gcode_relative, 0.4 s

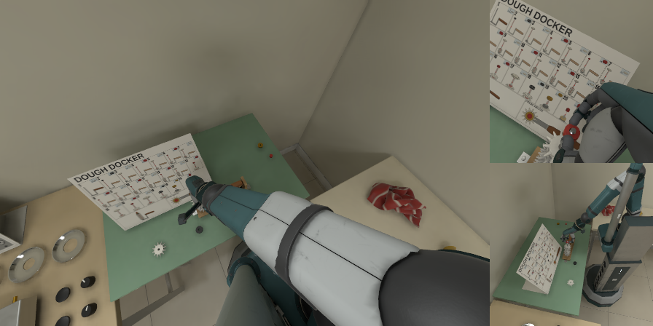R -50 470 182, -30 6 -95, 21 98 0, 9, tips 17 30 106, 18 62 108, 6 44 66. Base. Head 50 62. Camera -18 221 763, 30 36 -88, 76 -65 0

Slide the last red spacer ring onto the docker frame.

G91 G1 X0.3 Y-0.4 Z-13.2 A0.0 B0.0 C0.0 S6.4
